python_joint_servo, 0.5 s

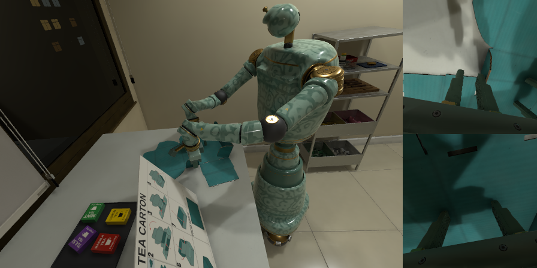R joints 55 8 -45 73 91 -114 -10, 533 -31 17, 0 32 -95, -100 -1 0, 70. L joints 81 23 -78 60 117 -98 -117, 594 148 58, -1 -23 -97, -2 -97 23, 21. Torso joints 364. Base. Camera 672 801 631, -16 -82 -54, -95 27 -13
right.servo_j([0.966, 0.145, -0.781, 1.280, 1.582, -1.997, -0.168])
right.gripper.move(0.070)
left.servo_j([1.418, 0.408, -1.365, 1.042, 2.037, -1.705, -2.047])
left.gripper.move(0.021)
torso.move(0.364)
base.move(0.000, 0.000, 0.000)

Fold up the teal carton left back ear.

right.servo_j([0.954, 0.141, -0.782, 1.266, 1.565, -1.979, -0.191])
left.servo_j([1.356, 0.277, -1.314, 0.951, 1.995, -1.594, -2.092])
